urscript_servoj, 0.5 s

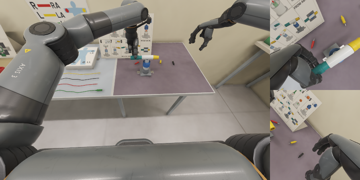R joints 97 99 -89 109 99 -53 16, 600 -365 216, 0 -1 -100, 97 25 0, 58, tips 17 10 123, 27 83 125, 6 84 125, -13 40 67. L joints 97 24 -79 57 103 -91 54, 617 -25 134, -64 -4 -77, -77 -1 64, 20, tips 17 -26 123, 25 -63 125, 6 -63 125, -14 -42 57. Torso joints 520. Base. Camera 122 -3 483, 57 -2 -82, -4 -100 0
servoj([1.6914, 1.7342, -1.5599, 1.8939, 1.7217, -0.9265, 0.2818]) # right
rq_move(102) # right
set_thumb([0.017, 0.010, 0.123]) # right
set_index([0.027, 0.083, 0.125]) # right
set_middle([0.006, 0.084, 0.125]) # right
set_ring([-0.013, 0.040, 0.067]) # right
servoj([1.6930, 0.4269, -1.3796, 0.9998, 1.8039, -1.5835, 0.9339]) # left
rq_move(201) # left
set_thumb([0.017, -0.026, 0.123]) # left
set_index([0.025, -0.063, 0.125]) # left
set_middle([0.006, -0.063, 0.125]) # left
set_ring([-0.014, -0.042, 0.057]) # left
set_torso([0.520])
set_base([0.000, 0.000, 0.0000])

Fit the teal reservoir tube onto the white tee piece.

servoj([1.6910, 1.7344, -1.5601, 1.8930, 1.7229, -0.9258, 0.2802]) # right
rq_move(103) # right
set_thumb([0.016, 0.009, 0.123]) # right
servoj([1.6964, 0.4009, -1.3775, 0.9705, 1.8002, -1.5850, 0.9326]) # left
rq_move(240) # left
set_thumb([0.018, -0.033, 0.122]) # left
set_index([0.025, -0.057, 0.124]) # left
set_middle([0.006, -0.060, 0.123]) # left
set_ring([-0.013, -0.041, 0.057]) # left
set_base([0.000, 0.000, 0.0001])
